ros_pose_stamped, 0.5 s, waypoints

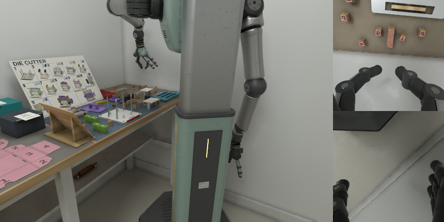R 151 -334 434, 1 -5 -100, 99 11 0, 126, tips 0 -75 145, 23 74 147, 0 74 147, -23 74 147. L 712 168 990, 17 -15 -97, 65 76 0, 21, tips 0 20 145, 23 -102 129, 0 -18 146, -23 -103 129. Base. Camera -856 308 1207, 92 -19 -34, -19 -98 2
right_pose: {position: {x: 0.1506, y: -0.3337, z: 0.4335}, orientation: {x: 0.668, y: 0.743, z: -0.017, w: 0.019}}
right_gripper: {position: 0.1261}
right_thumb: {thumb_x: 0.0000, thumb_y: -0.0754, thumb_z: 0.1451}
right_index: {index_x: 0.0230, index_y: 0.0737, index_z: 0.1467}
right_middle: {middle_x: 0.0000, middle_y: 0.0737, middle_z: 0.1467}
right_ring: {ring_x: -0.0230, ring_y: 0.0737, ring_z: 0.1467}
left_pose: {position: {x: 0.7118, y: 0.1685, z: 0.9904}, orientation: {x: 0.341, y: 0.933, z: -0.041, w: 0.108}}
left_gripper: {position: 0.0208}
left_thumb: {thumb_x: 0.0000, thumb_y: 0.0202, thumb_z: 0.1447}
left_index: {index_x: 0.0230, index_y: -0.1024, index_z: 0.1293}
left_middle: {middle_x: 0.0000, middle_y: -0.0182, middle_z: 0.1462}
left_ring: {ring_x: -0.0230, ring_y: -0.1025, ring_z: 0.1289}
base: {forward: 0.0000, left: 0.0000, turn_left: 0.000}

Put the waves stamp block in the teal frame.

right_thumb: {thumb_x: 0.0000, thumb_y: -0.0753, thumb_z: 0.1451}
right_index: {index_x: 0.0230, index_y: 0.0736, index_z: 0.1468}
right_middle: {middle_x: 0.0000, middle_y: 0.0736, middle_z: 0.1468}
right_ring: {ring_x: -0.0230, ring_y: 0.0736, ring_z: 0.1468}
left_pose: {position: {x: 0.7159, y: 0.1678, z: 0.8679}, orientation: {x: 0.341, y: 0.933, z: -0.041, w: 0.109}}
left_gripper: {position: 0.0210}
left_index: {index_x: 0.0230, index_y: -0.1028, index_z: 0.1295}
left_middle: {middle_x: 0.0000, middle_y: -0.0186, middle_z: 0.1462}
left_ring: {ring_x: -0.0230, ring_y: -0.1026, ring_z: 0.1288}
